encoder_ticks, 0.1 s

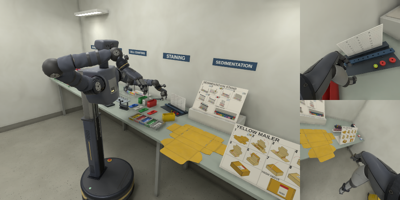R joints 9 120 20 118 110 -69 37, 423 -329 489, 0 0 -100, 100 0 0, 96, tips 15 -12 123, 21 106 124, 4 106 125, -13 107 122, -28 104 102. L joints -6 64 4 112 28 -82 84, 464 520 141, 15 -5 -99, -46 -88 -3, 23, tips 15 -19 125, 15 -71 126, 6 -44 74, -10 -40 66, -22 -39 60. Torso joints 768. Base. Camera 714 -1179 777, -22 91 -36, 97 24 2
2153,3417,2280,3395,3294,1266,2473,96,15,-12,123,21,106,124,4,106,125,-13,107,122,-28,104,102,1976,2773,2089,3319,2364,1114,2998,23,15,-19,125,15,-71,126,6,-44,74,-10,-40,66,-22,-39,60,768,0,0,2048

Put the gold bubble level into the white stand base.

2153,3417,2280,3394,3295,1265,2471,96,15,-12,123,21,106,124,4,106,125,-13,107,122,-28,104,102,2154,2678,1943,3222,2273,1062,3050,16,16,-26,123,16,-61,123,6,-44,73,-10,-40,65,-21,-39,59,768,0,0,2048
